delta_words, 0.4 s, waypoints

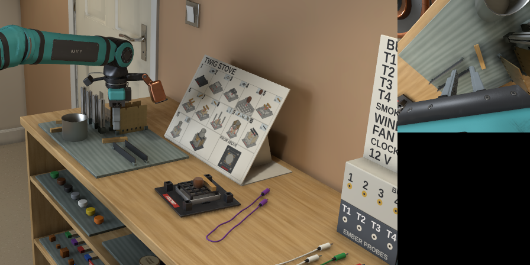R -224 704 1850, 0 100 0, -17 0 99, 28. Base. Camera 795, 2 36 93, 100 -4 0

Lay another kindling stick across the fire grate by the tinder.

R left 38 down 23 away 41 tipaway 1 ccw 9 B500500500
